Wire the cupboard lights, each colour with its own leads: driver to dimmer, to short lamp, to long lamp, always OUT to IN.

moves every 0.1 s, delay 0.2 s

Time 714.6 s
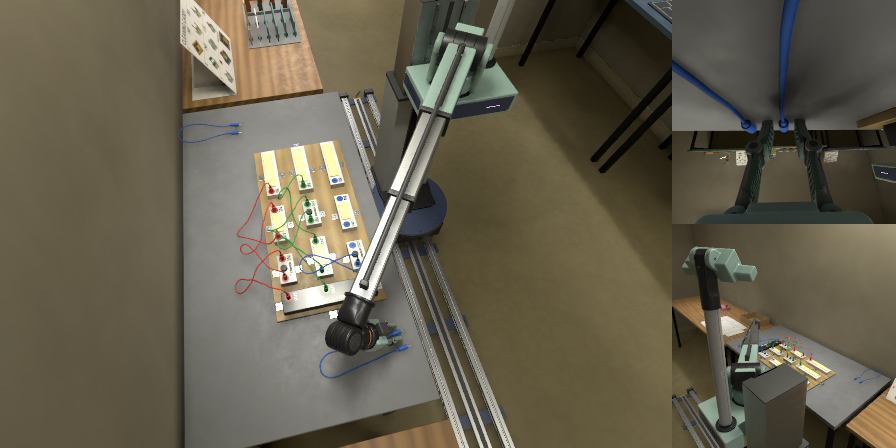C558 R539766324565572523466500594025e512721333

hold
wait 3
R500495504499501504500
R499489509497501508500
R497482519496501515500
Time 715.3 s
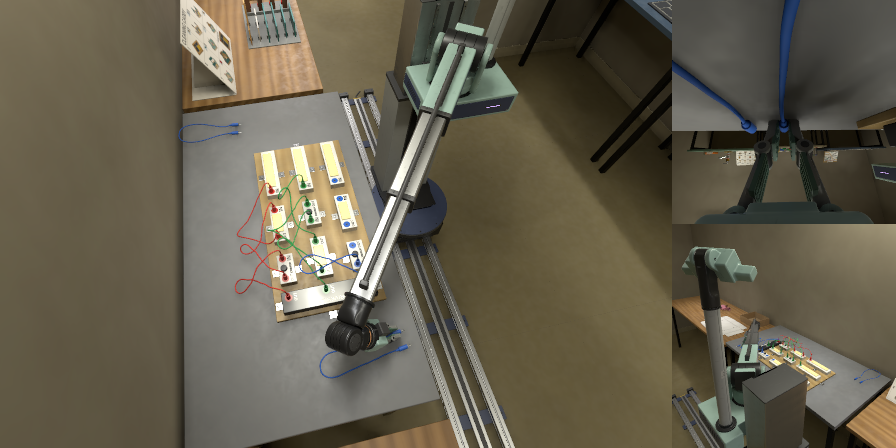C558 R539766324565572523467500594012e512721333

R495477529494501520500
R494477536493501523500
R493478540492502524500
R493481542493502525500
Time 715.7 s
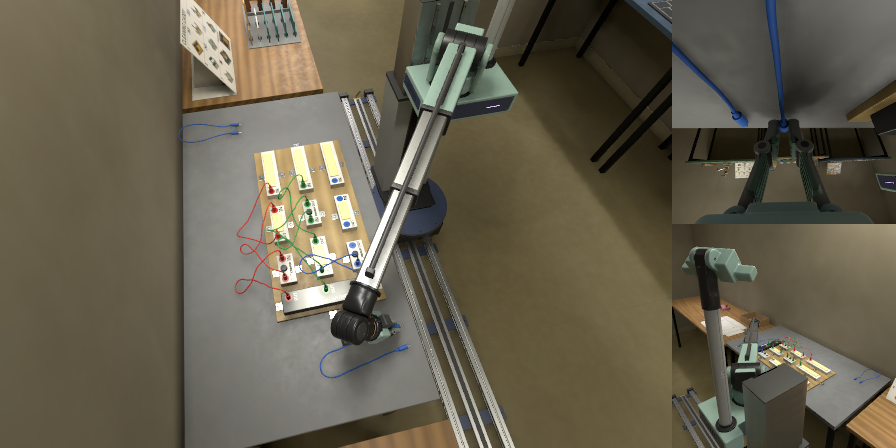C558 R538761330554582519468499595012e519709344

R492482542493502525500
R492484543493502526500
R492485543493502525500
R492486544492501525500
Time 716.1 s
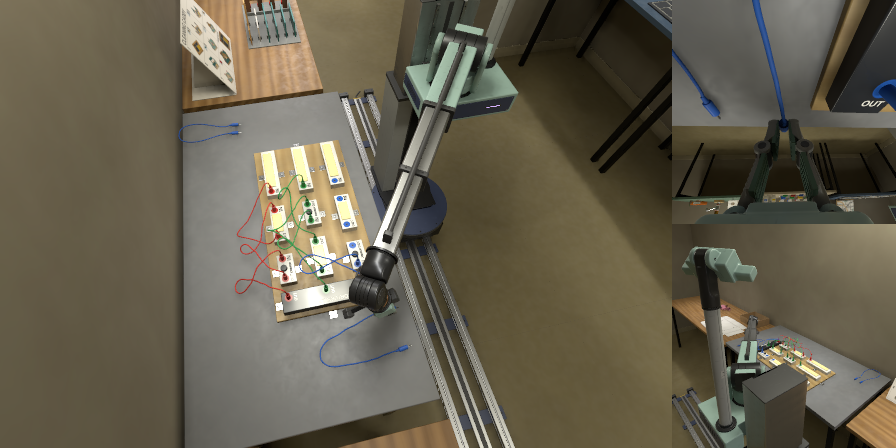C558 R536755343530595512470498595012e530698361

R492487544493501525500
R492488544493501526500
R492489544493502526500
R492490545492502526500
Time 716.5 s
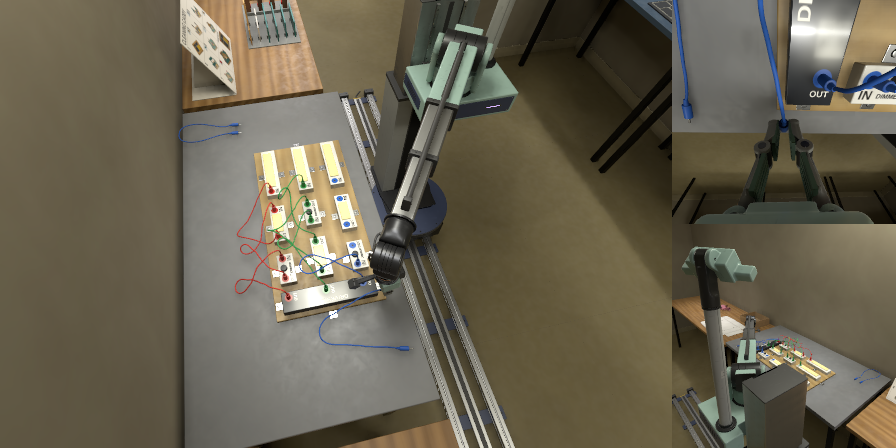C558 R534751357504600504472497596012e543692380

R492490545492502525500
R492491545492502525500
R492492545493502525500
R492494545493502525500
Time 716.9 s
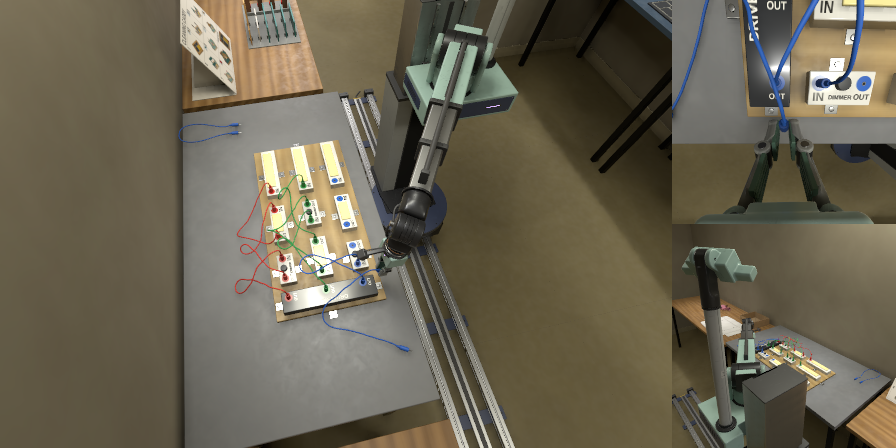C558 R531747372473596496476498597012e555691398

R492495545493502525500
R492497545493501525500
R492499544493501525500
R493503537494501522500
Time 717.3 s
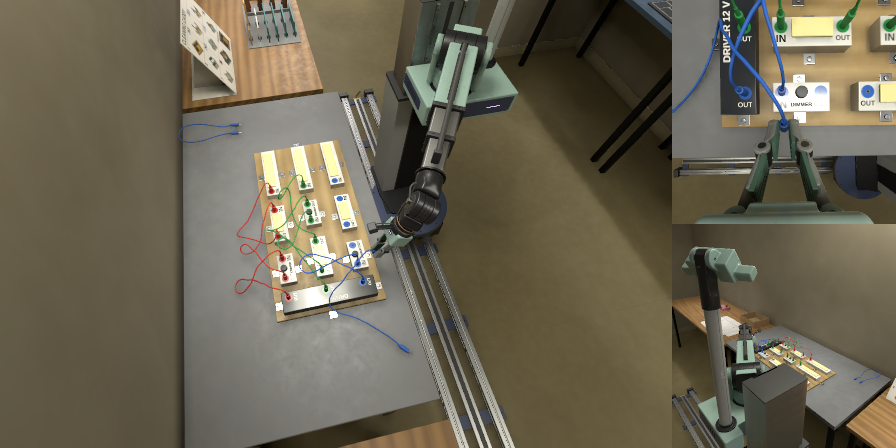C558 R529746385451587491478498598012e566695416

R493507527495501517500
R485509514496501511500
R475510503
R467508496
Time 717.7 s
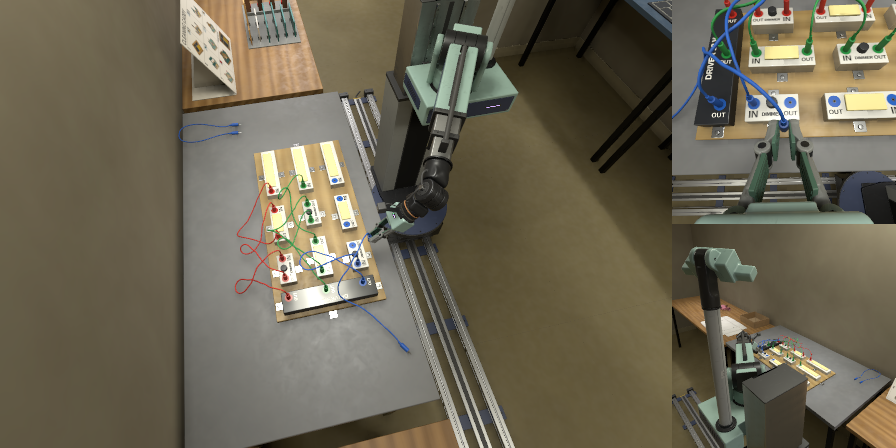C558 R527747396433573486479499598012e572702428

R465506493
R473503494
hold
hold
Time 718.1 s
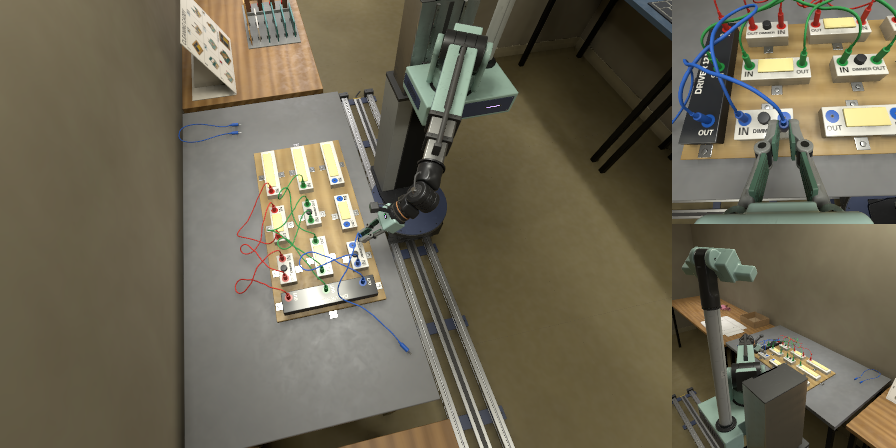C558 R517749395431570486480500598012e564705426

hold
hold
R499503500
R499505500
R499507500
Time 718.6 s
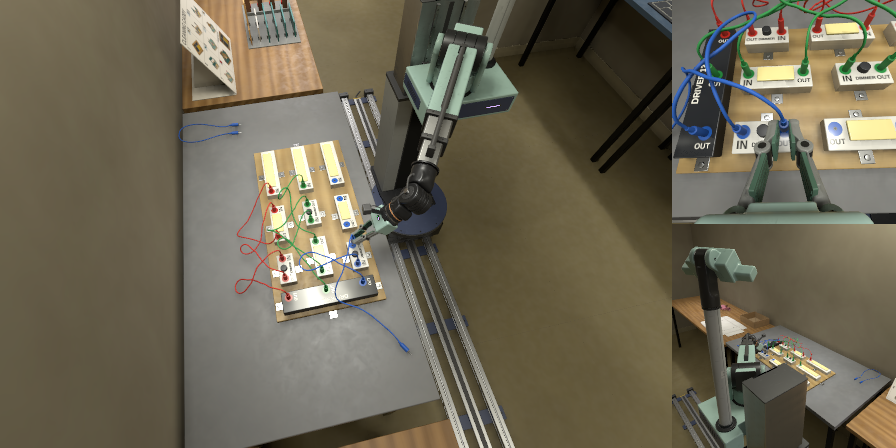C558 R515749395430570486480500598012e563705426

R500507500
R500506500
R500505500
R500504500
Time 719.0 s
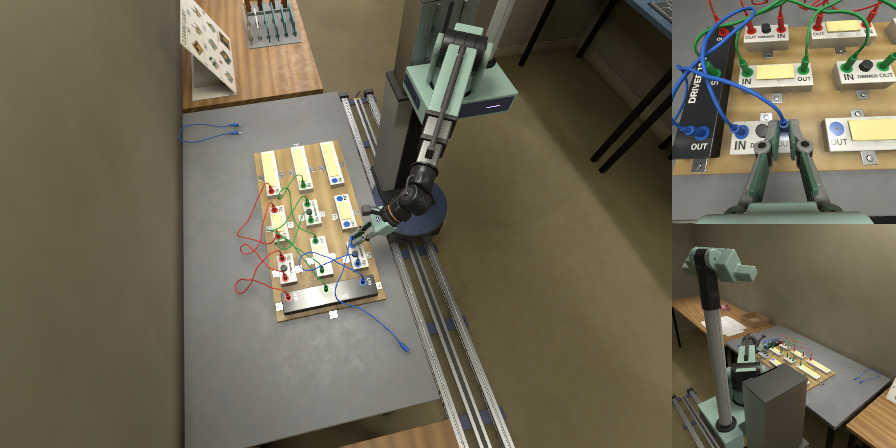C558 R514751395430570486480500598012e563707426

hold
hold
hold
R500504500
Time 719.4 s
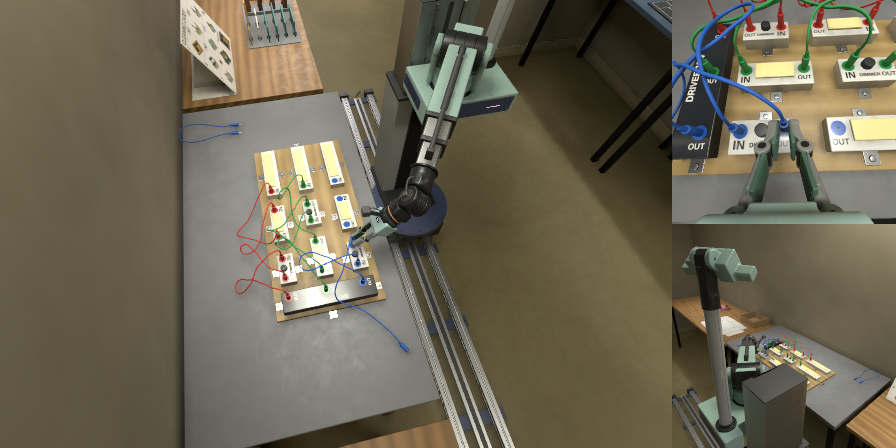C558 R514752395430570485480500598012e563708426

R500507500
R500510500
R500512500
R500512500
R500513500
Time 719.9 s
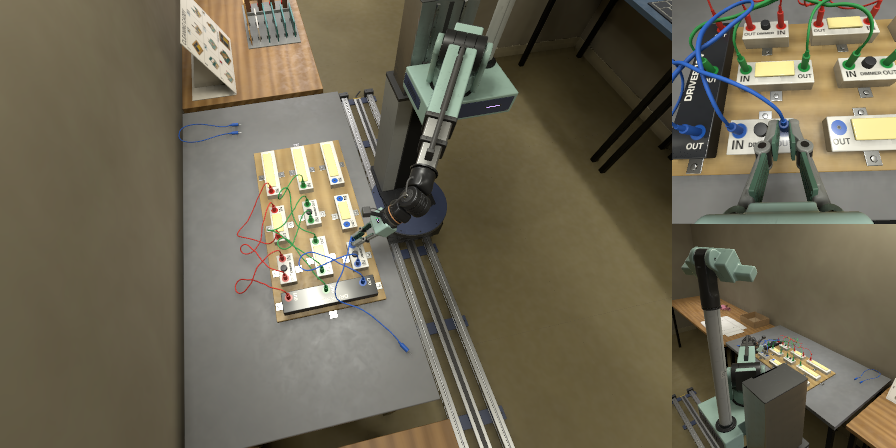C558 R515754395430570485480500598012e563709426

R500514499
R500513499
hold
hold
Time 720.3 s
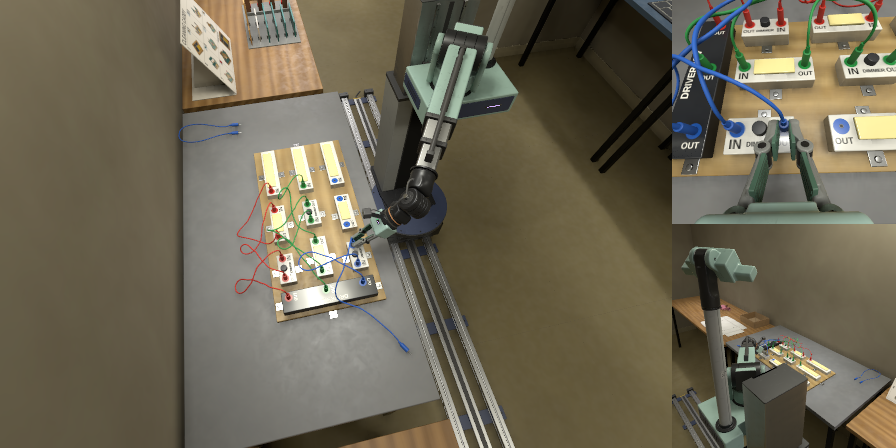C558 R515755395429569485480500598012e564711426

hold
hold
R499504500
R499499500
R499498500
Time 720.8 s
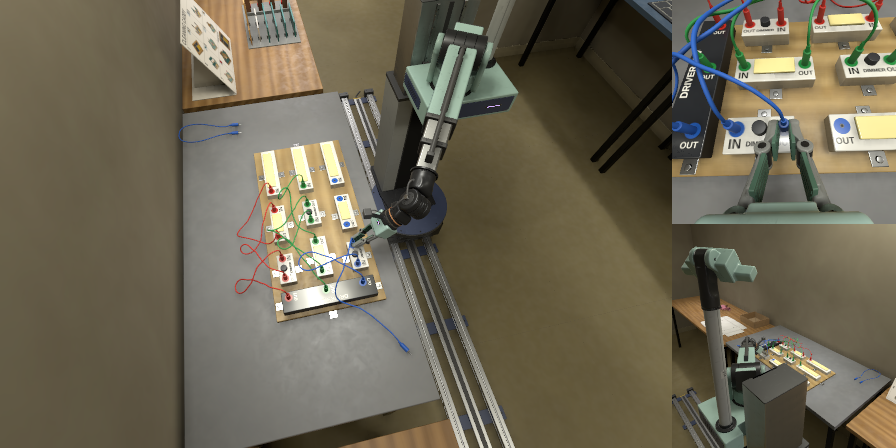C558 R515756395429569485480500598012e564711426

hold
hold
hold
R500498500500500500510
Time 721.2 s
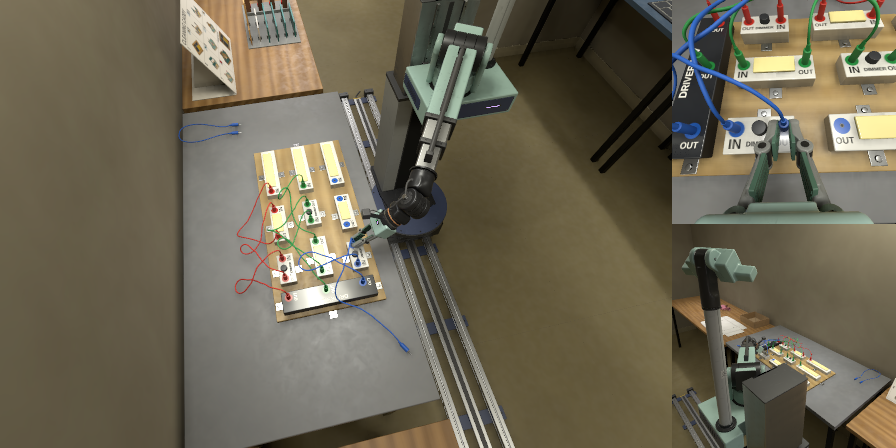C558 R515756395431571486480500598012e563710426

R500498500500500501508
hold
hold
R504497500500500500500
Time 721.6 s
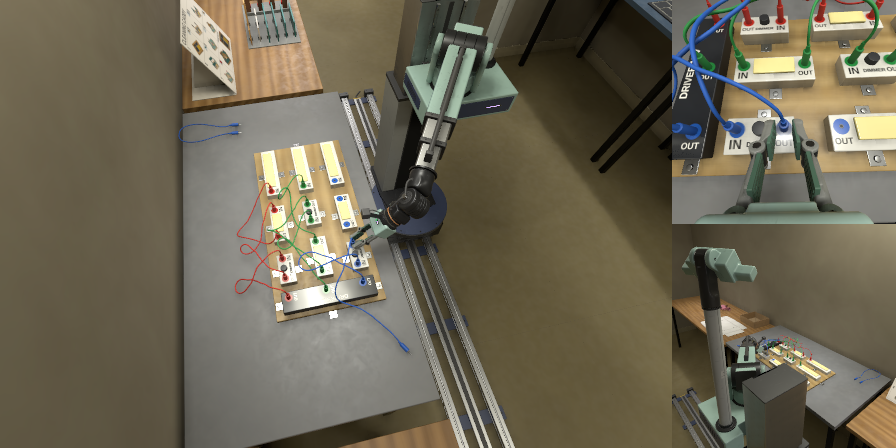C558 R514755395430570486480500598020e563710426

R509490502
R513481502499501498500
R513475500498504494500
R512469494497507489500
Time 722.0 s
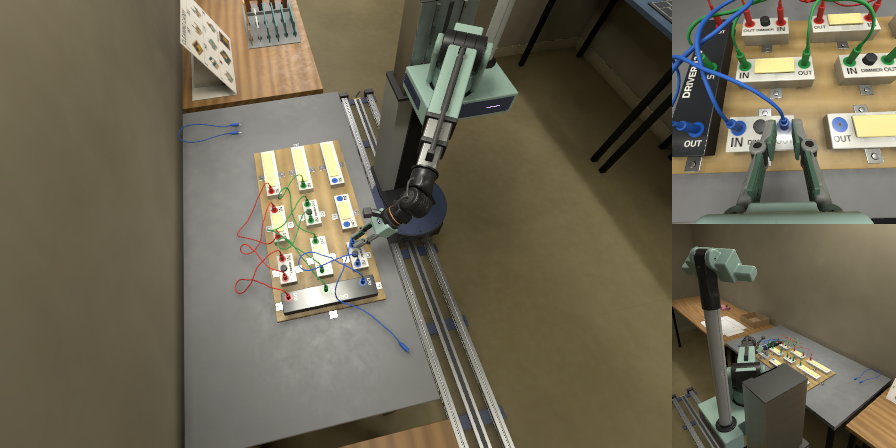C558 R517751395431571486480501598020e565708426

R513465485495510484500
R516465475494513481530
R518470465493514479500
R520478457493514478500
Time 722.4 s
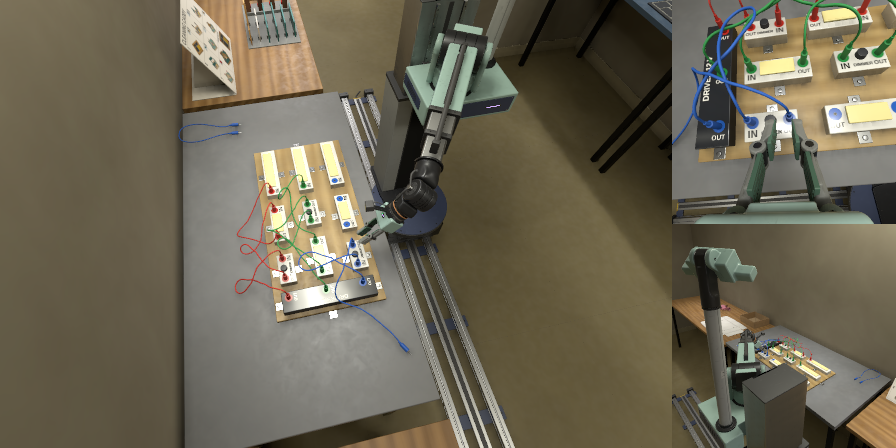C558 R521742392440579488490507599020e563695422

R520486452493514478500
R520492450494515478500
R519497449494515478500
R518502449493515478500
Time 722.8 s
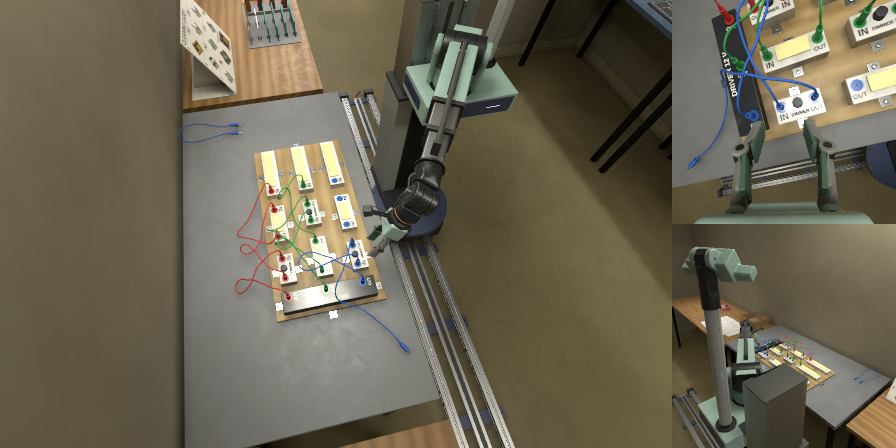C558 R527737378458590490508515599050e559685407

R518505449493514478500
R517507449493514478500
R517509449493514478500
R516511449493515478500
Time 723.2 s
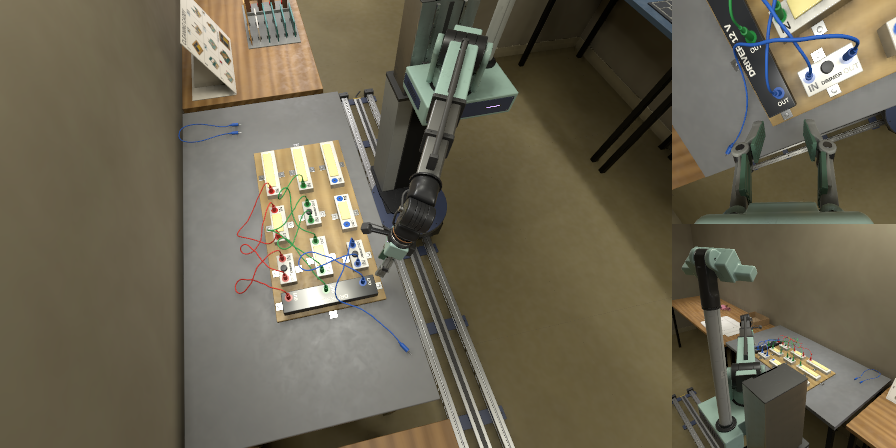C558 R532738362478597488527518594050e553683392

R516513449493515478500
R516515450493515478500
R515516450493515478500
R515517451492515478500
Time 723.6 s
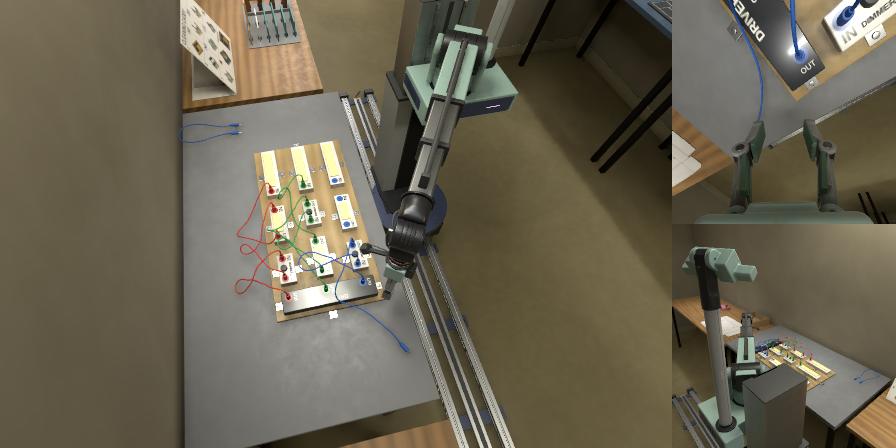C558 R537741346499598482546517587050e546685379

R515518451492515478500
R515520452492514478500
R514522452493514478500
R512523457493513480500
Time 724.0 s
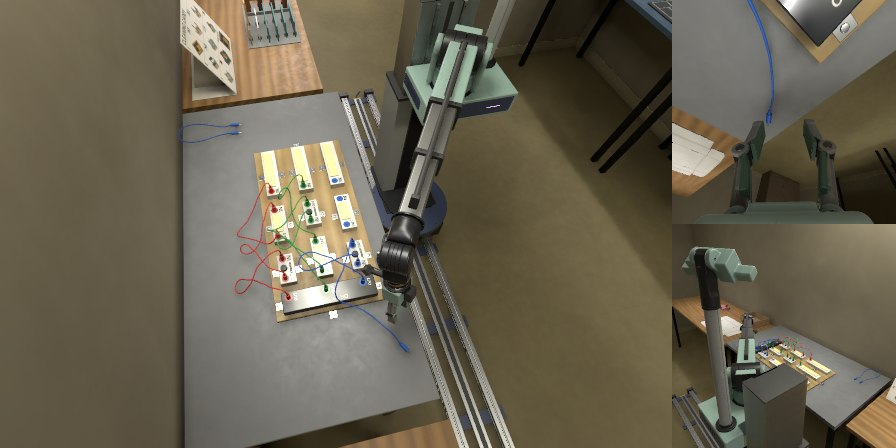C558 R541747330518595473563511577050e540692369

R510522464494512482500
R507518475496509487500
R504511485497506492500
hold
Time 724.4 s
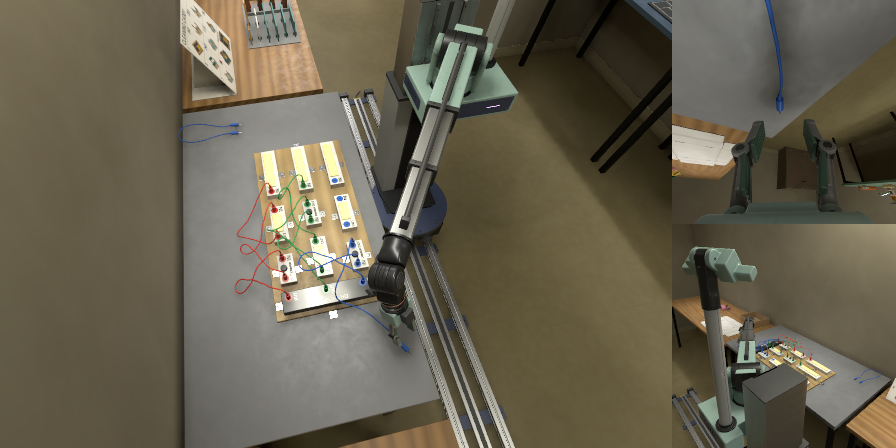C558 R545754318532587463574502568050e536702362

hold
hold
hold
R500514501500499500478
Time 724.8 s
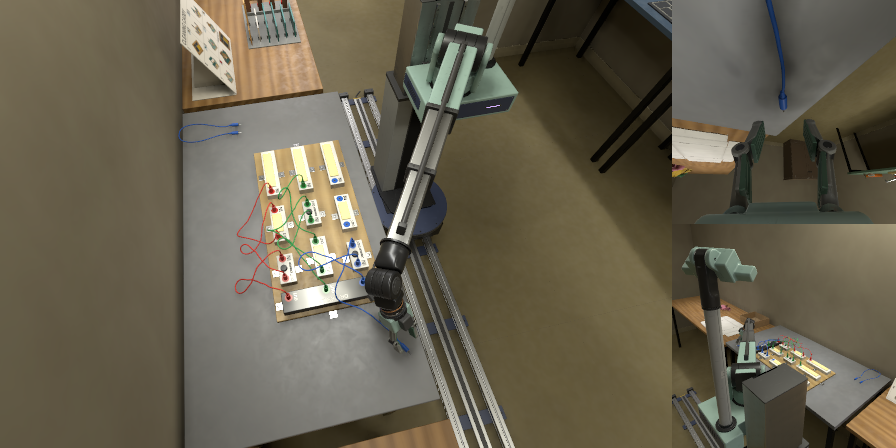C558 R545755316533586461576500566050e535704362

R499527501500498500500
R499532500
R499527500
R499519500
R500512500
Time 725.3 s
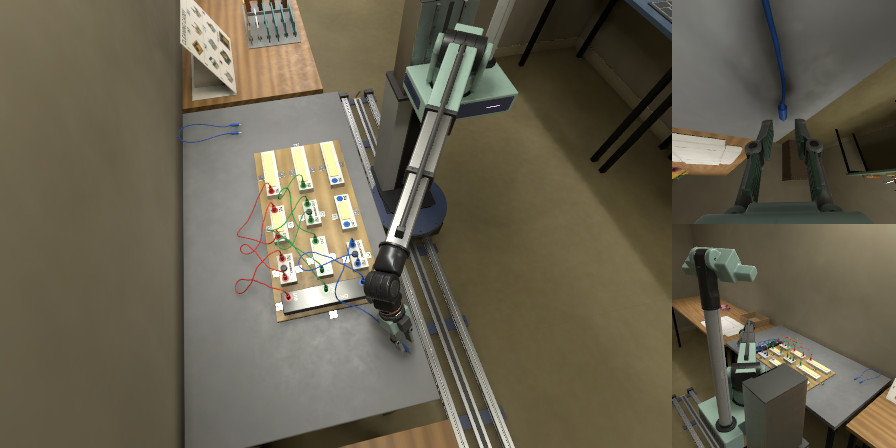C558 R545762317534586462574500567028e535711361

R500507500
hold
hold
R500501500500500500473
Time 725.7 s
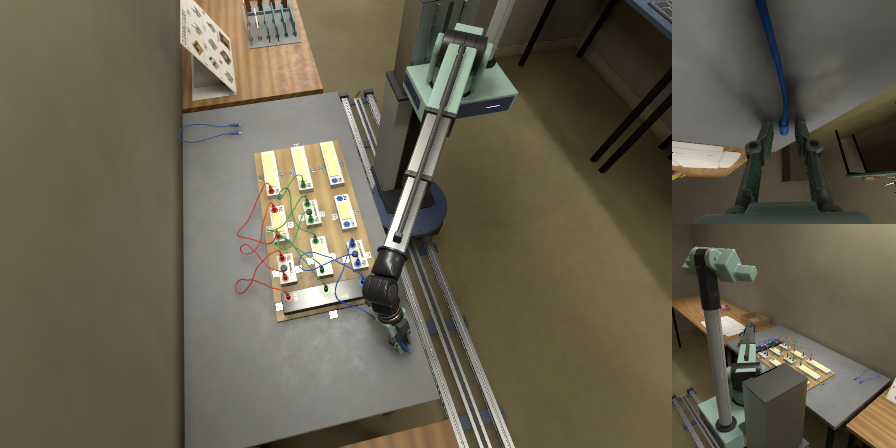C558 R545766317534586461574500567028e535714361

hold
hold
hold
hold
hold
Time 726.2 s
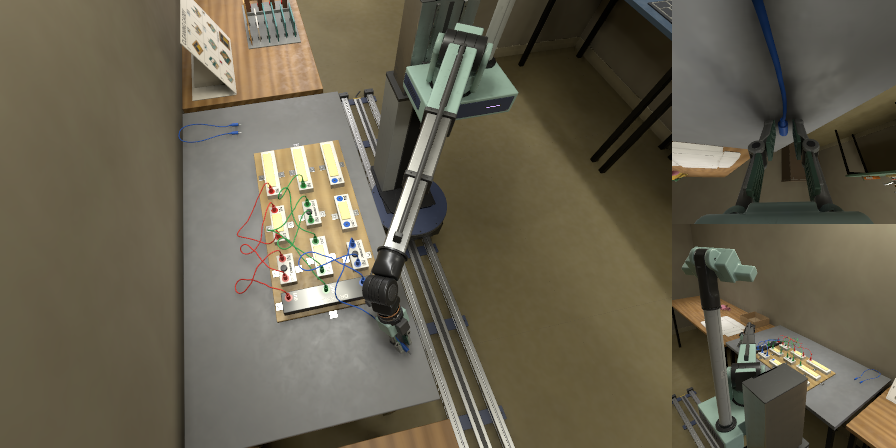C558 R545766317534586462574500567012e534714361

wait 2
R499490501502499503500
R496477503504498506500
R490459510506497510500
R482447518508496513500
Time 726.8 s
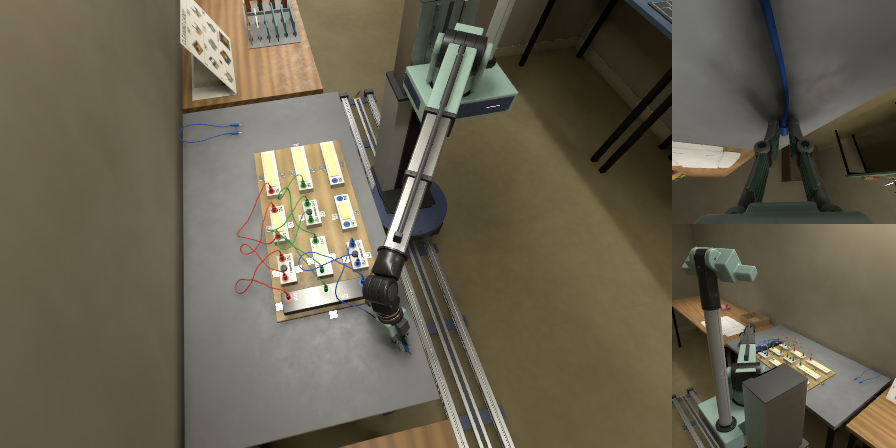C558 R544765317533586462574501567012e535711361

R472444528510495515500
R465446536511495516500
R460452544511495517500
R457459549511495517500
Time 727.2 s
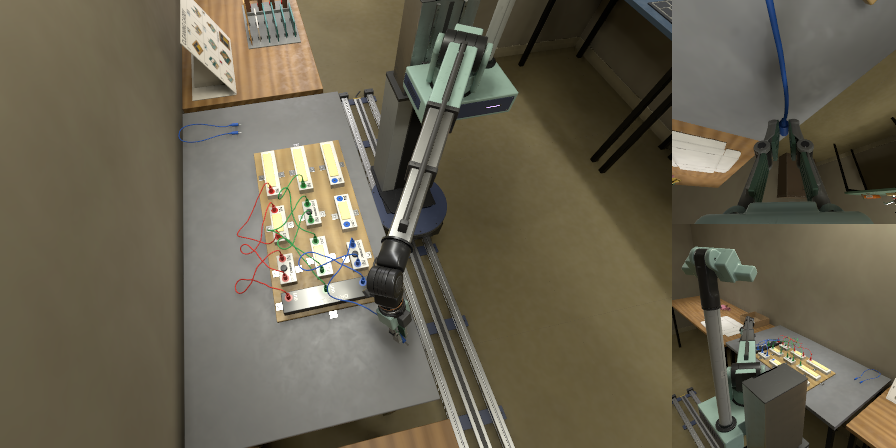C558 R537748324521594473570505571012e535693363

R456465553512495518500
R455470556512494518500
R455474559512494518500
R456478561512494518500
